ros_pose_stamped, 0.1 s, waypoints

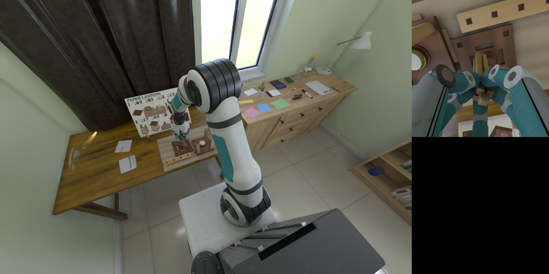R 557 104 911, 1 3 -100, 93 38 2, 15, tips 0 -14 145, 14 -4 146, 10 14 146, -9 12 146, -13 -5 145. Base. Head -22 53. Camera 11 160 1621, 56 -22 -80, -37 -93 0
pose: {position: {x: 0.5566, y: 0.1037, z: 0.9106}, orientation: {x: -0.557, y: -0.830, z: -0.015, w: 0.003}}
gripper: {position: 0.0148}
thumb: {thumb_x: 0.0000, thumb_y: -0.0140, thumb_z: 0.1455}
index: {index_x: 0.0140, index_y: -0.0044, index_z: 0.1458}
middle: {middle_x: 0.0097, middle_y: 0.0138, middle_z: 0.1464}
ring: {ring_x: -0.0090, ring_y: 0.0124, ring_z: 0.1456}
little: {little_x: -0.0126, little_y: -0.0054, little_z: 0.1450}
base: {forward: 0.0000, left: 0.0000, turn_left: 0.000}
head: {pan: -0.381, tilt: 0.928}

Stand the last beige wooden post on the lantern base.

pose: {position: {x: 0.5864, y: 0.0300, z: 0.9011}, orientation: {x: -0.334, y: -0.943, z: -0.017, w: 0.004}}
gripper: {position: 0.0009}
thumb: {thumb_x: 0.0000, thumb_y: -0.0039, thumb_z: 0.1398}
index: {index_x: -0.0021, index_y: 0.0015, index_z: 0.1357}
middle: {middle_x: -0.0003, middle_y: -0.0022, middle_z: 0.1354}
ring: {ring_x: 0.0011, ring_y: -0.0007, ring_z: 0.1364}
little: {little_x: -0.0016, little_y: 0.0046, little_z: 0.1370}
base: {forward: -0.0001, left: 0.0002, turn_left: 0.001}
head: {pan: -0.368, tilt: 0.919}
